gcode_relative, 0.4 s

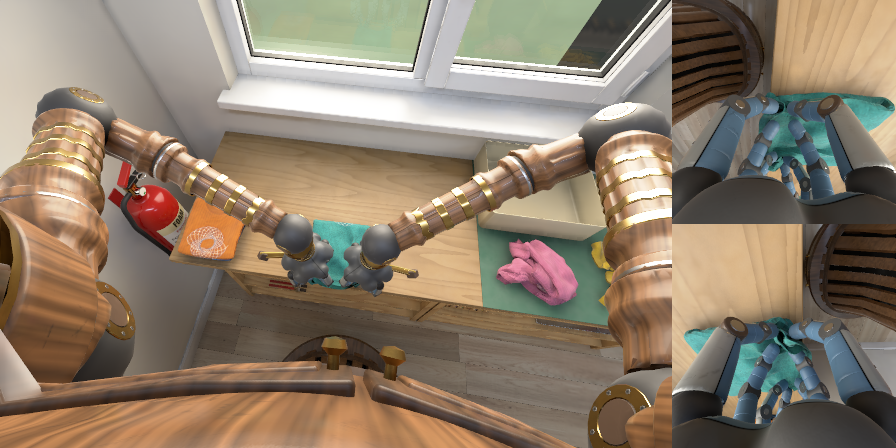R 385 -17 875, 9 8 -99, -64 77 1, 28, tips 0 -24 178, 23 0 177, -1 23 178, -23 0 178. L 379 115 878, 9 -9 -99, 60 80 -2, 25, tips 0 20 178, 24 0 179, -1 -24 178, -23 0 179. Base. Camera 101 11 1709, 46 7 -88, 15 -99 0

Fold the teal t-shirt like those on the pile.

T1 G91 G1 X-1.9 Y0.4 Z-0.6 A0.0 B0.0 C0.0 S41.5
T1 M100 (thumb) 0.0 -1.5 -0.3
T1 M100 (index) -0.5 -0.2 -0.6
T1 M100 (middle) 0.8 0.3 -0.5
T1 M100 (ring) 2.1 -0.1 -0.8
T2 G91 G1 X-1.2 Y0.8 Z0.3 A0.0 B0.0 C0.0 S40.1
T2 M100 (thumb) 0.0 3.9 -0.6
T2 M100 (index) -2.6 -0.2 -0.3
T2 M100 (middle) 0.5 0.3 -0.3
T2 M100 (ring) 2.5 0.4 -1.0
